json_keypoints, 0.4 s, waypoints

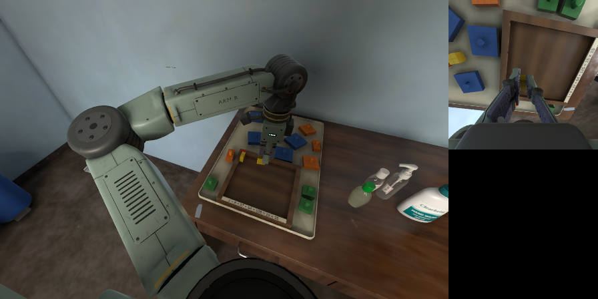R 631 37 86, -1 -1 -100, -99 -11 1, 11. Base. Camera 232 27 516, 65 23 -73, 34 -94 0
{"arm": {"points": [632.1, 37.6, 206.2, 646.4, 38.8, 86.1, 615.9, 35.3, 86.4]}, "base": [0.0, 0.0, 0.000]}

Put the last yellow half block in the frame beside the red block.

{"arm": {"points": [667.0, 78.9, 204.2, 680.8, 79.0, 84.2, 653.0, 80.1, 84.2]}, "base": [0.1, 0.0, 0.000]}
